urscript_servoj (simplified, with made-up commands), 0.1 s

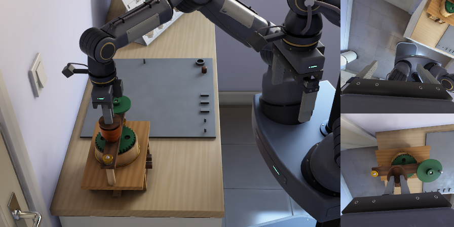R joints -4 52 26 56 -39 86 46, 601 -108 253, 0 0 -100, -29 -96 0, 15. L joints -23 -11 7 88 -17 112 24, 268 220 493, 0 0 -100, 0 -100 0, 110. Torso joints 585. Base. Camera 653 864 1070, -17 -74 -65, -97 25 -4
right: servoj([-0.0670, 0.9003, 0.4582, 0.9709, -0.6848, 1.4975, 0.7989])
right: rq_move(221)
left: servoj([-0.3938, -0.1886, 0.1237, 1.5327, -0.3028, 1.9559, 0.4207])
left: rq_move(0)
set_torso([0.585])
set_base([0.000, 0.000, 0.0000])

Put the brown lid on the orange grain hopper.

right: servoj([-0.0636, 0.9047, 0.4556, 0.9809, -0.6857, 1.4841, 0.8017])
right: rq_move(255)
set_base([0.000, 0.000, 0.0001])
